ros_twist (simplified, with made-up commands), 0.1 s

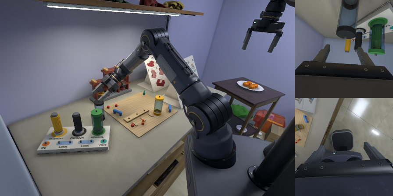R 441 -64 486, 0 0 -100, 0 -100 0, 110. L 324 709 168, -53 58 -62, -70 -71 -7, 77. Base. Camera -373 374 603, 86 7 -50, 13 -99 8

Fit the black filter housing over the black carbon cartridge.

right_twist: {linear: {x: 0.000, y: 0.000, z: 0.000}, angular: {x: 0.00, y: 0.00, z: 0.00}}
right_gripper: {position: 0.110}
left_twist: {linear: {x: 0.000, y: -0.001, z: -0.006}, angular: {x: -0.34, y: -1.19, z: 0.76}}
left_gripper: {position: 0.077}
cmd_vel: {linear: {x: 0.000, y: 0.000}, angular: {z: 0.00}}
